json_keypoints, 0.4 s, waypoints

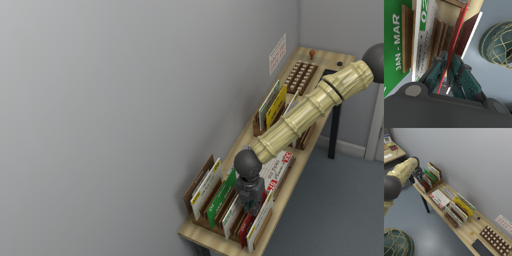R 742 115 148, 0 0 -100, -100 1 0, 15. Base. Camera 367 791 1317, 46 -55 -70, -85 -49 -17
{"arm": {"points": [742.0, 114.3, 268.4, 759.9, 114.3, 148.5, 724.9, 114.8, 148.4]}, "base": [0.0, 0.0, 0.000]}

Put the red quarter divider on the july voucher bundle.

{"arm": {"points": [742.5, 113.5, 261.5, 753.1, 113.8, 141.5, 733.1, 114.0, 141.4]}}
